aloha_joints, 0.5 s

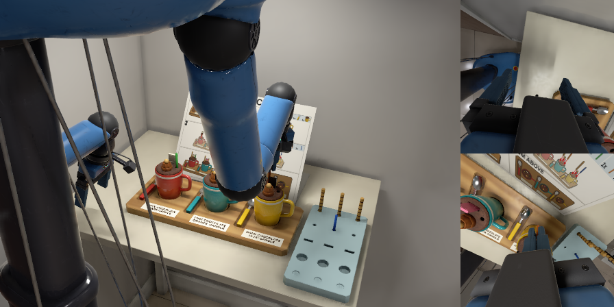R joints -15 18 87 5 -98 -41, 546 -70 158, 8 11 -99, 84 -54 1, 6. L joints 6 -33 124 -16 -94 97, 217 294 102, -7 27 -96, 97 24 0, 94. Torso joints 845. Base. Camera -432 -582 843, 72 47 -51, 56 -83 3
[0.111, -0.574, 2.172, -0.284, -1.637, 1.693, 1.00, -0.263, 0.312, 1.516, 0.088, -1.718, -0.721, 0.06, 0.845, 0.000, 0.000, 0.000]

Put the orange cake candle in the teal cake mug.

[0.111, -0.573, 2.172, -0.283, -1.637, 1.693, 1.00, -0.487, 0.258, 1.677, 0.071, -1.816, -0.502, 0.07, 0.845, 0.000, 0.000, 0.000]
